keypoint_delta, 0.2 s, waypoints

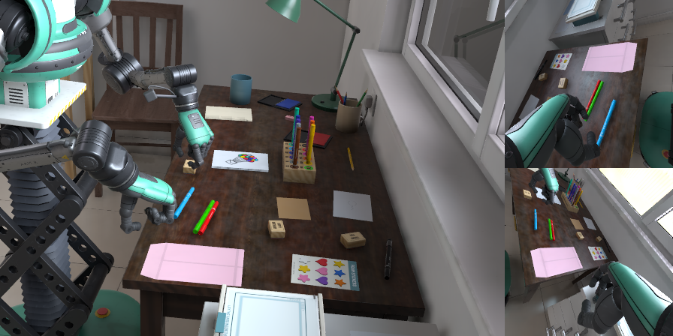R -144 580 888, 0 100 0, 80 0 60, 14, tips 18 26 107, 17 67 108, 7 44 74, -10 40 66, -21 39 60. L -121 656 1331, -20 96 19, -68 -28 68, 14, tips 17 -26 106, 17 -67 108, 6 -43 74, -10 -40 66, -22 -39 59. Base. Camera 780, 3 44 90, 100 -8 0

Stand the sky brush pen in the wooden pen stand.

R500500500496500498503500503t500500500i500500500m500500500l500500500 L494514481503504488511501496t500500500i500500500m500500500r500500500l500500500 B500500500
